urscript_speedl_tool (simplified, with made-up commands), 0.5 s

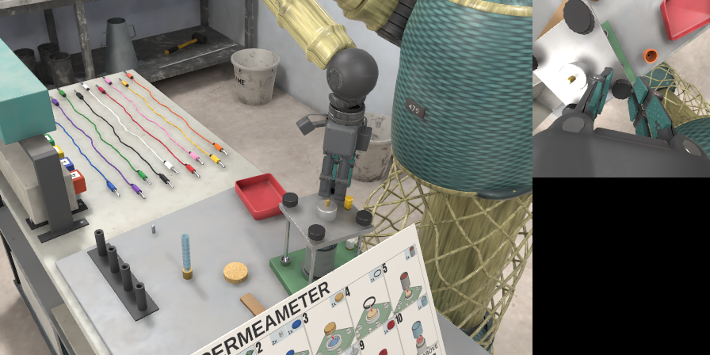R 159 626 847, -1 100 0, 33 0 95, 37. Base. Camera 840, 2 59 81, 100 -4 0

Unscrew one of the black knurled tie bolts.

speedl(in_tool([0.001, 0.001, 0.002, 0.00, -0.01, 2.04]), a=5)
rq_move(172)
set_base([0.000, 0.000, 0.000])
